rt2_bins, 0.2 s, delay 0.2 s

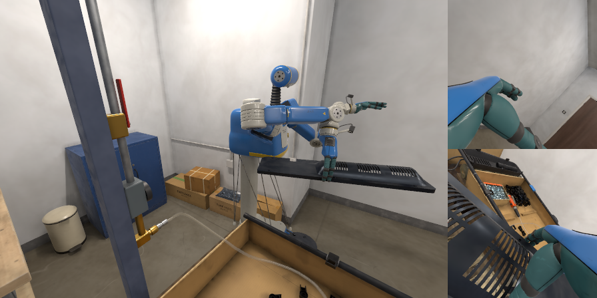R 390 -403 209, -5 13 -99, 12 -98 -14, 96, tips 15 -24 117, 21 111 121, 4 112 122. L 618 254 395, 95 -30 -3, -30 -95 -8, 96, tips 15 12 123, 21 -106 124, 4 -106 125. Base. Camera 391 -1197 552, -49 81 -33, 86 51 -3

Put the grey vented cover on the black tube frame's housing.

0 128 128 128 128 128 128 0 128 128 128 128 128 128 128 128 128 128 128 128 128 128 128 0 128 128 128 128 128 128 128 128 128 182 129 128
